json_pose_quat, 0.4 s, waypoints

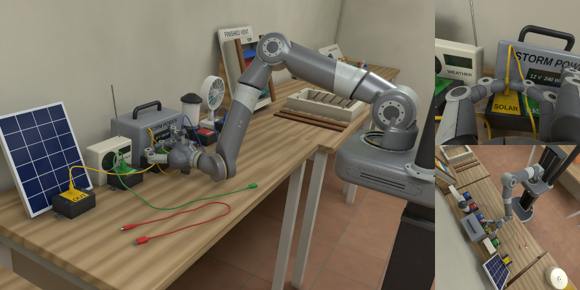R 771 198 76, 100 2 -4, 2 -99 13, 4, tips 0 -15 157, 30 111 168, 0 12 160, -30 109 169. Base. Camera -93 1257 646, 46 -81 -37, -85 -52 9
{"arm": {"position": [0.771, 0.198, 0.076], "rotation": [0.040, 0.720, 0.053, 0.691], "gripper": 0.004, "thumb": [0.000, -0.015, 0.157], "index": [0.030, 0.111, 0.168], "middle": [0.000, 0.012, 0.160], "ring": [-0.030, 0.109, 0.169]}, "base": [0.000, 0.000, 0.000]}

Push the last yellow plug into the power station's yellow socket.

{"arm": {"position": [0.767, 0.194, 0.087], "rotation": [0.021, 0.722, 0.034, 0.690], "gripper": 0.000, "thumb": [0.000, -0.012, 0.156], "index": [0.030, 0.121, 0.160], "middle": [0.000, 0.007, 0.157], "ring": [-0.030, 0.121, 0.161]}}
